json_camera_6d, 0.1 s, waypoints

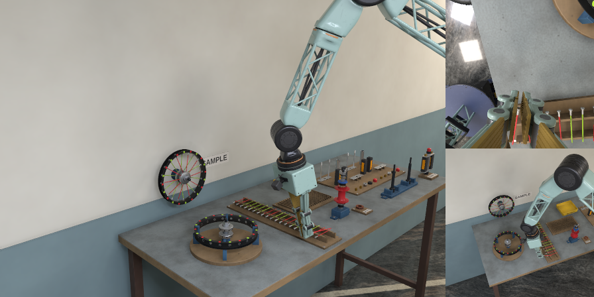R 272 267 1458, 24 91 34, -42 -22 88, 6. Base. Camera 733, 0 -96 -28
{"arm": {"position": [0.272, 0.267, 1.458], "rotation": [-0.875, 0.357, -0.326, -0.419, -0.221, 0.881], "gripper": 0.006}, "base": [0.000, 0.000, 0.000]}

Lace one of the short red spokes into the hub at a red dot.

{"arm": {"position": [0.256, 0.262, 1.467], "rotation": [-0.967, 0.212, 0.138, 0.102, -0.174, 0.979], "gripper": 0.000}, "base": [0.000, 0.000, 0.001]}
